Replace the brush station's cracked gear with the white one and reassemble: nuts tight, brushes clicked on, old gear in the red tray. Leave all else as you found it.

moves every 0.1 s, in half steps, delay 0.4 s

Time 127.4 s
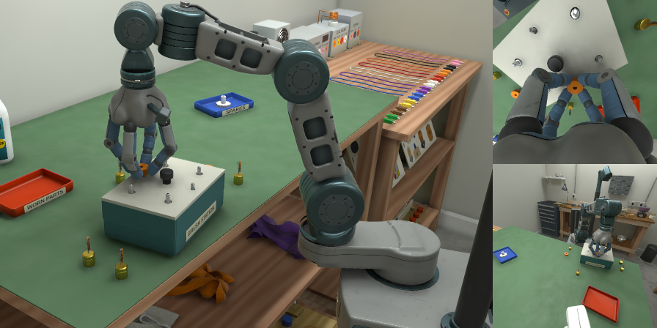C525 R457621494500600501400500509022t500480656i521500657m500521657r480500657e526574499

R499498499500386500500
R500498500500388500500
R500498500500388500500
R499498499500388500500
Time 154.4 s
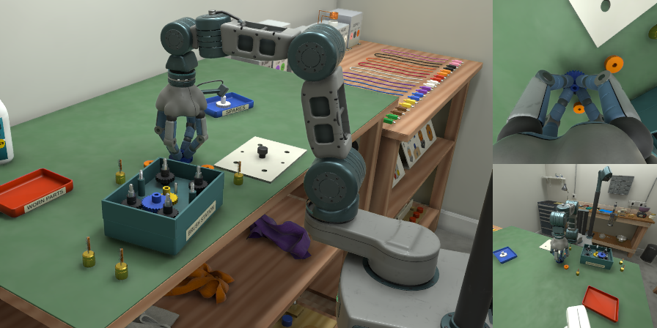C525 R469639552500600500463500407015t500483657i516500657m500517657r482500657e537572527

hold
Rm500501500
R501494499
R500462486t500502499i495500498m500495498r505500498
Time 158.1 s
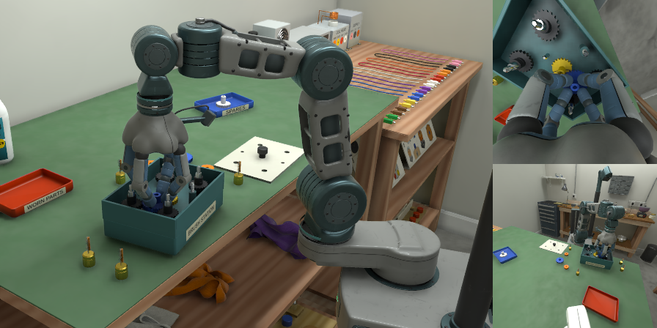C525 R466628480500600500463500407019t500482657i520500658m500520658r480500657e535571498

Rt500507496i490500494m500488494r509500494
Rt500511494i485500491m500483491r514500491
Rt500510495i485500492m500483491r514500492
Rm500484492
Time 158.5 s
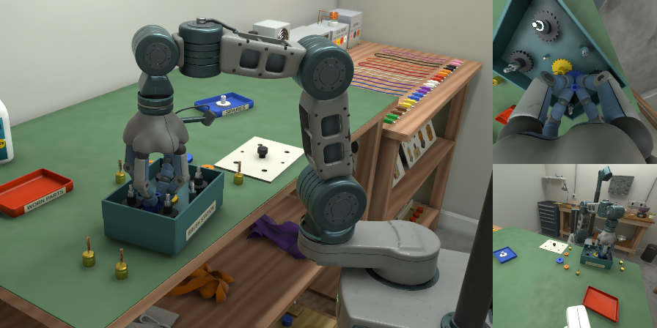C525 R466628480500600500463500407014t500484658i516500658m500517659r483500658e535571498

hold
hold
R499456501
R499416504
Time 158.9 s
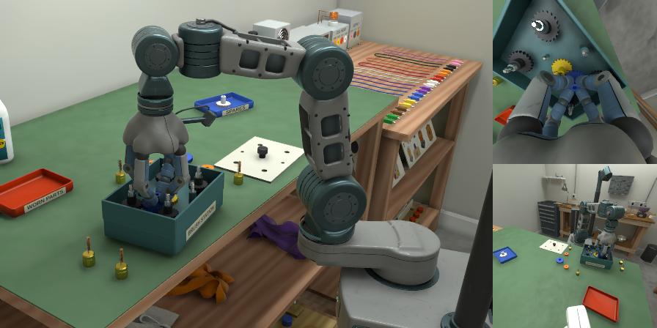C525 R466628480500600500463500407012t500485657i515500657m500516657r484500657e535571498

R496414516
R491434531
R483456557
R479474578
R474488593
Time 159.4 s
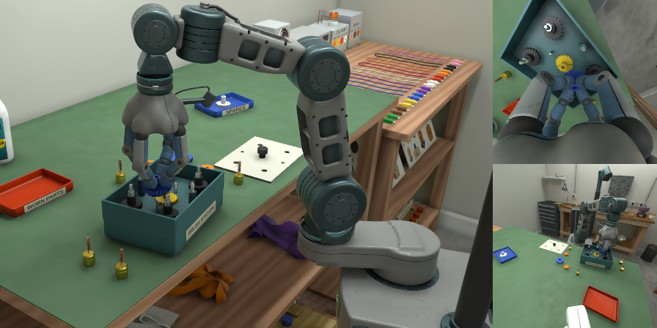C525 R466617481500600500463500407012t500485657i515500657m500516658r484500657e534572498

R471498599
R471510599
R473520597
R474530593
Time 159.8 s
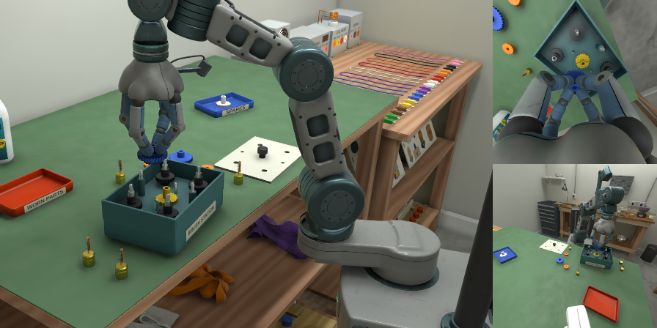C525 R462609494500600500463500407012t500485657i515500657m500516658r484500657e528573501

R476536592
R474542590
R474544590
R474544590
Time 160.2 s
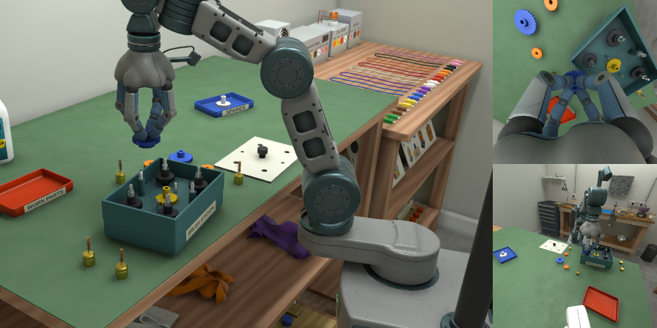C525 R456611515500600500463500407012t500485657i515500657m500516658r484500657e522576510

R474544590
R476546589501502504500
R477548585503502508500
R483552571
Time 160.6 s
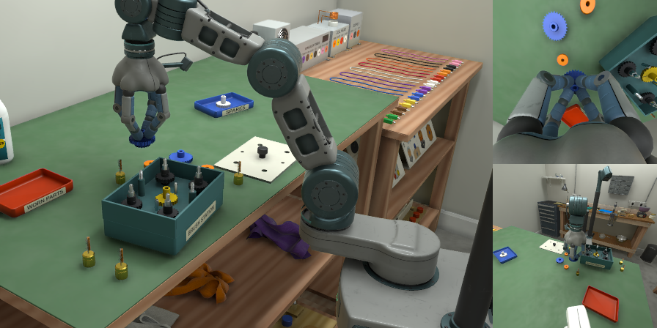C525 R450621535500600500463500407012t500485657i515500657m500516658r484500657e517579519

R487554552
R490546527500500497500
R496532510499500493500
R499516501
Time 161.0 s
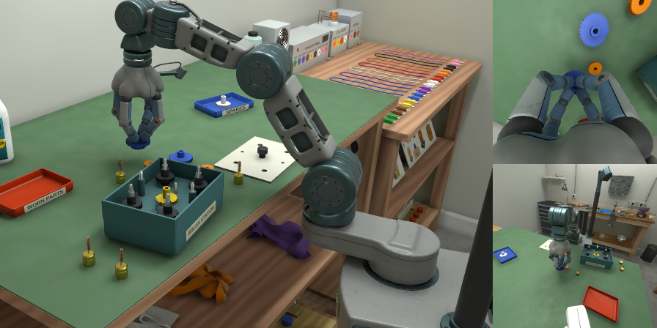C525 R445631553497600500462499407012t500485657i515500657m500516658r484500657e513583529

hold
hold
hold
R501502499t500504498i493500496m500492496r507500496
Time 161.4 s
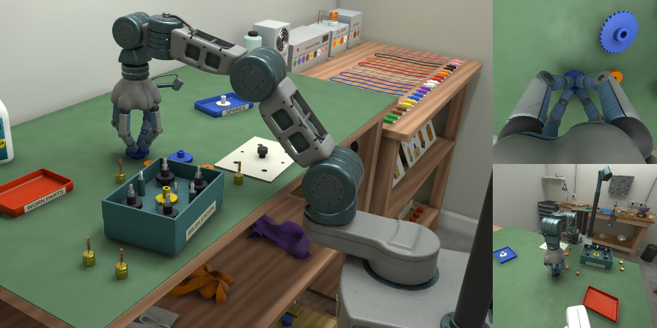C525 R443639559500600500462500407011t500485657i515500657m500515657r484500657e510587534

R501500499t500501500i501500500m500501500r500500501
Rt500498500i502500500m500502500r498500500
R499498499t500496500i504500500m500504500r496500500
R499496499t500496500i504500500m500504500
R500494500t500497500m500504500
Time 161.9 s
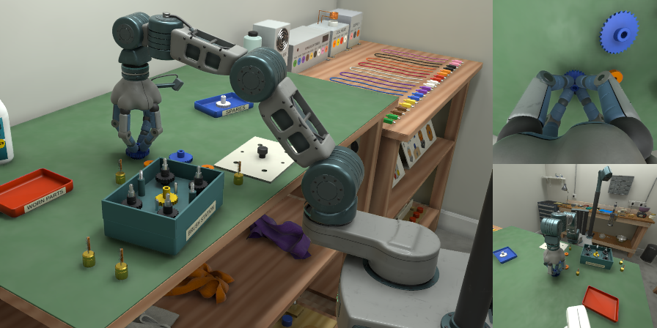C525 R444639559500600500462500407012t500485657i515500657m500516657r484500657e510587534

R501494499t500498500i503500500
Rr499500500
Rt500499500r499500500
hold
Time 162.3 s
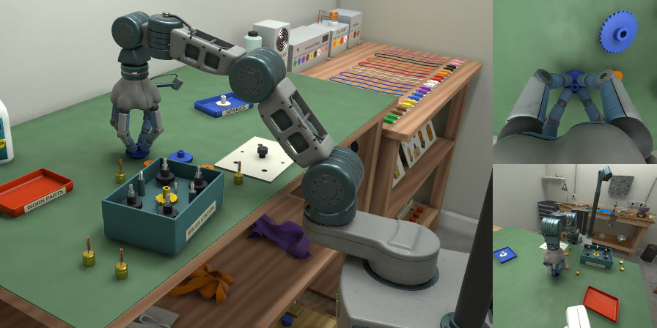C525 R443639559500600500462500407021t500480657i520500657m500520658r480500657e510587534

R501494499500500503500t500495500i504500500m500504500r495500500
R504468490503506511500
R510440476507512518500
R521436451504520510500e534464444
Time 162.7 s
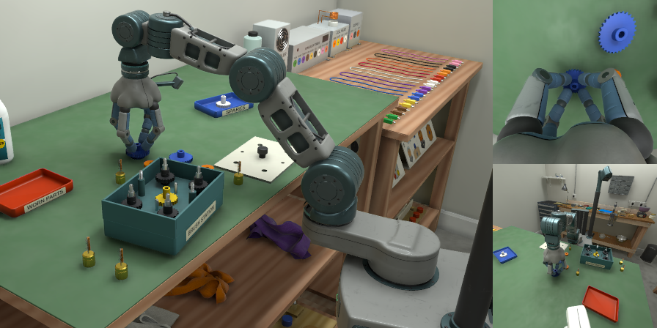C525 R444638558500600500462500407024t500479657i522500657m500522658r479500657e510587534

R529446424496526496500i501500500e512480438
R529458410493528487500
R533462408494528486500
R537462410497528492500
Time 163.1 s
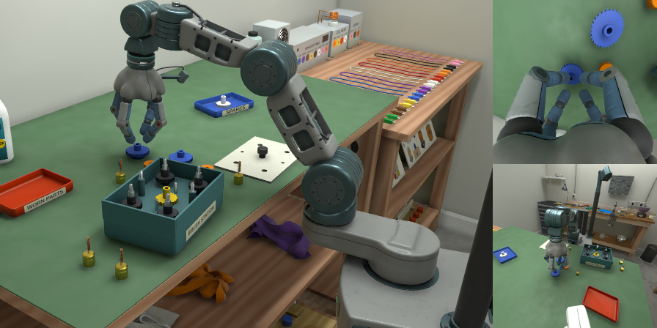C525 R445630555491600503457499410032t500474657i525500657m500525658r475500657e515582530

R534464404499528496500
R534464404499528499500
R534466410499528499500
R533476414499528499500
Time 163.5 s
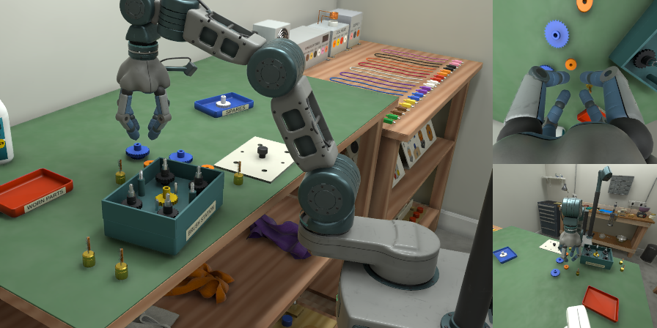C525 R452621536499600500439500421033t500474657i526500657m500526658r474500657e518578518

R530490417499528499500
R530500417499526499500
R530506417499526499500
R531518412499528499500
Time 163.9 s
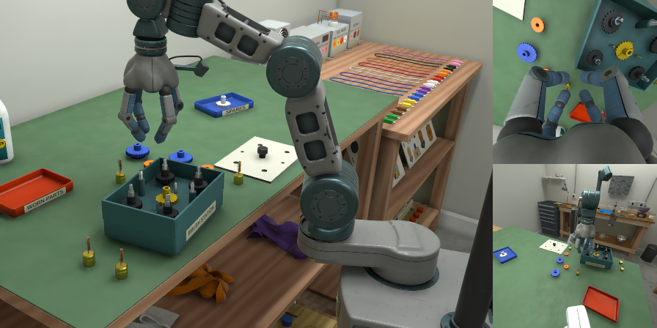C525 R459613516499600500424500435033t500474657i526500657m500526658r474500657e525574507

R531528415500526500500
R520520446500516500500
R507506482
hold
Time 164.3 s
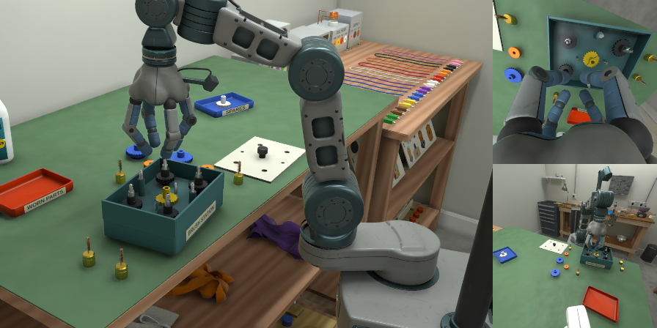C525 R466614498500600500412500452033t500474657i526500657m500526658r474500657e533572498

hold
hold
hold
hold
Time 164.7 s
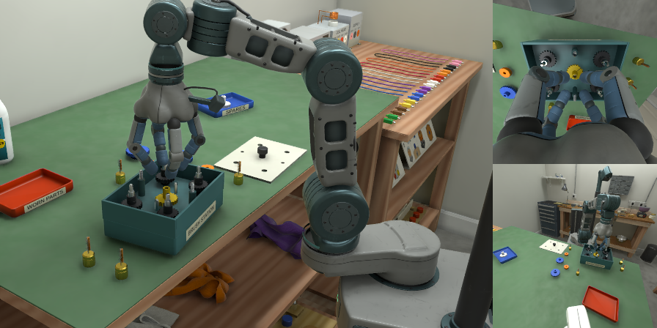C525 R469617489500600500408500461033t500474657i526500657m500526658r474500657e539571492

R500538500t500504500i495500500m500495500r504500500
R500570500
R501564501t500504500i495500500m500495500r504500500e509500492
R501538501500500500500t500504500i495500500m500494500r504500500e504500490
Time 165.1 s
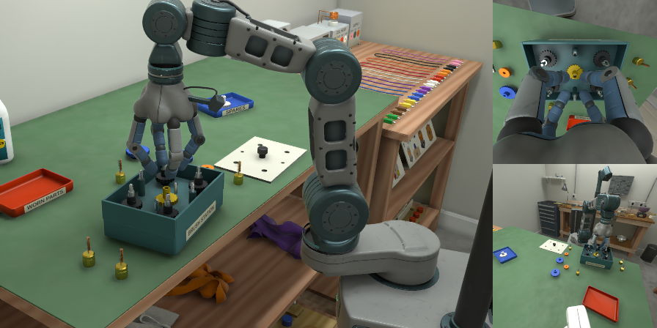C525 R469617489500600500408500461033t500474657i526500657m500526658r474500657e539571492

R501518499t500504500i495500500m500495500r504500500
Rt500504500i495500500m500494500r504500500
Rt500504500i495500500m500494500r504500500
Rt500504500i495500500m500494500r504500500
